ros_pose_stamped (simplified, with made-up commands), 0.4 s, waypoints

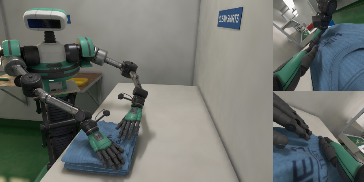R 677 113 14, 11 16 -98, 97 19 14, 29, tips 55 104 74, 27 142 97, 4 154 102, -18 145 97, -39 123 86. L 590 249 55, 13 -14 -98, -70 69 -19, 29, tips 55 -104 74, 27 -143 97, 4 -153 102, -18 -145 97, -40 -123 85. Base. Camera 1398 -137 589, -84 44 -32, 47 88 0
right_pose: {position: {x: 0.6767, y: 0.1130, z: 0.0138}, orientation: {x: -0.627, y: -0.773, z: -0.098, w: 0.008}}
right_gripper: {position: 0.0294}
right_thumb: {thumb_x: 0.0553, thumb_y: 0.1037, thumb_z: 0.0744}
right_index: {index_x: 0.0269, index_y: 0.1425, index_z: 0.0972}
right_middle: {middle_x: 0.0043, middle_y: 0.1537, middle_z: 0.1015}
right_ring: {ring_x: -0.0175, ring_y: 0.1450, ring_z: 0.0975}
right_little: {little_x: -0.0395, little_y: 0.1225, little_z: 0.0856}
left_pose: {position: {x: 0.5899, y: 0.2494, z: 0.0551}, orientation: {x: -0.383, y: 0.919, z: -0.090, w: 0.033}}
left_gripper: {position: 0.0292}
left_thumb: {thumb_x: 0.0552, thumb_y: -0.1038, thumb_z: 0.0741}
left_index: {index_x: 0.0267, index_y: -0.1430, index_z: 0.0973}
left_middle: {middle_x: 0.0042, middle_y: -0.1531, middle_z: 0.1024}
left_ring: {ring_x: -0.0176, ring_y: -0.1452, ring_z: 0.0972}
left_little: {little_x: -0.0400, little_y: -0.1232, little_z: 0.0848}
base: {forward: 0.0000, left: 0.0000, turn_left: 0.000}

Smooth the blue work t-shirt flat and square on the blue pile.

right_pose: {position: {x: 0.6755, y: 0.1130, z: 0.0072}, orientation: {x: -0.627, y: -0.773, z: -0.097, w: 0.009}}
right_gripper: {position: 0.0292}
right_thumb: {thumb_x: 0.0561, thumb_y: 0.1038, thumb_z: 0.0744}
right_index: {index_x: 0.0269, index_y: 0.1420, index_z: 0.0975}
right_middle: {middle_x: 0.0042, middle_y: 0.1536, middle_z: 0.1017}
right_ring: {ring_x: -0.0175, ring_y: 0.1451, ring_z: 0.0973}
right_little: {little_x: -0.0394, little_y: 0.1227, little_z: 0.0850}
left_pose: {position: {x: 0.5929, y: 0.2475, z: 0.0349}, orientation: {x: -0.383, y: 0.919, z: -0.092, w: 0.036}}
left_thumb: {thumb_x: 0.0552, thumb_y: -0.1038, thumb_z: 0.0742}
left_index: {index_x: 0.0265, index_y: -0.1435, index_z: 0.0972}
left_middle: {middle_x: 0.0042, middle_y: -0.1533, middle_z: 0.1022}
left_little: {little_x: -0.0399, little_y: -0.1232, little_z: 0.0848}
base: {forward: -0.0002, left: 0.0001, turn_left: 0.000}
